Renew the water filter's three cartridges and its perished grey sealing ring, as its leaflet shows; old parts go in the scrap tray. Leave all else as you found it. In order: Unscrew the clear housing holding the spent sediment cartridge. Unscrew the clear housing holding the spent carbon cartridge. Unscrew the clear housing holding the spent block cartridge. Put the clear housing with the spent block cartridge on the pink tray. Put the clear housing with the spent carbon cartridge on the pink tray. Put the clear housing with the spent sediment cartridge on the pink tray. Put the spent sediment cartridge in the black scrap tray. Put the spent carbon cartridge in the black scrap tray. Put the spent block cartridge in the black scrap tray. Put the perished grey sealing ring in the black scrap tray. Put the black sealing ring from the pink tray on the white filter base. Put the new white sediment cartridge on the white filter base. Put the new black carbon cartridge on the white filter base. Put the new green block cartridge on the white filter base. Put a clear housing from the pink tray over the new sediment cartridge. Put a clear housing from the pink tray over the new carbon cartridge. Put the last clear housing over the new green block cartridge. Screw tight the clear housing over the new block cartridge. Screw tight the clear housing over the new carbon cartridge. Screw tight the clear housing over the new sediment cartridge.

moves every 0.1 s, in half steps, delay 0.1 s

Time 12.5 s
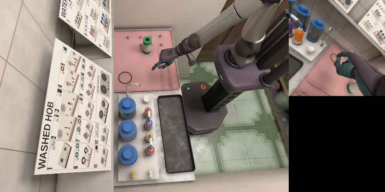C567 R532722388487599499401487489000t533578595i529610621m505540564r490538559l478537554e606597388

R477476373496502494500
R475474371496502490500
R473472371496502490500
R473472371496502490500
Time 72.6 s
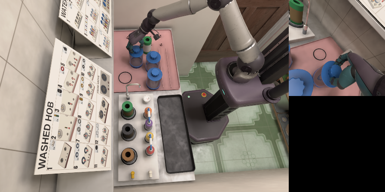C567 R492731426500600500408500461040t516517624i524572625m507573625r490543556l478542551e577623409

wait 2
Rt501515497i499492498m500493498
R502492498t500499500i500499500m500499500
R502470498t500498500i500502500m500502500
R502446494t500497500i500504500m500504500e509476474
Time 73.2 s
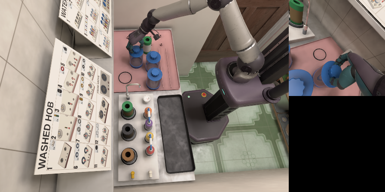C567 R492730426500600500408500461042t516516624i524572625m507573625r490543556l478542551e577622409

R501426472t500492500i500511500m500511500r500499502l500499501e516462459
R500424442t499482500i500521500m500521500r500496504l501497503e520456447
R498436410t499485500i500517500m500517500r500499505l500499504e521456439
R497450388t499492500r500499503l500499503
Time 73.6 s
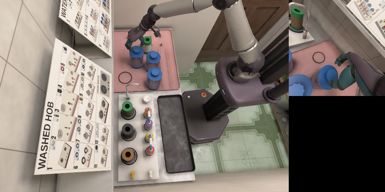C567 R492720422500600500408500461062t516507625i524584626m507585626r490542557l478541552e579617403

R497462376500498500500r500501505l500501504
R497466372l501499504
R495466370l501499504
R495464370r500500502
